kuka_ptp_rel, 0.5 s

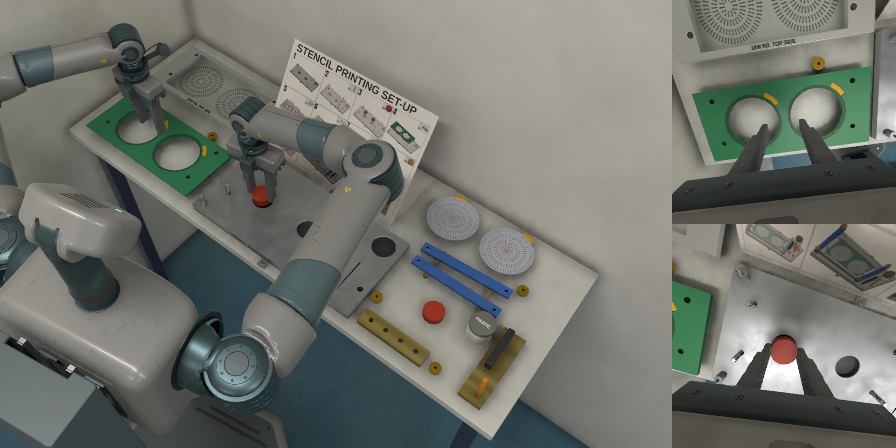R joints 97 7 -105 91 -83 76 -96, 577 63 55, 0 0 -100, -1 -100 0, 47. L joints 94 58 -95 97 -89 88 -153, 612 408 91, 0 0 -100, -19 -98 0, 56. Torso joints 683. Base. Camera -203 -545 1339, 50 26 -83, 46 -89 0

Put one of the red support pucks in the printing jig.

R: PTP_REL {A1 -0.80, A2 -0.11, A3 -0.47, A4 -0.23, A5 -0.76, A6 -0.56, A7 0.02}
R: GRIP(41.1)
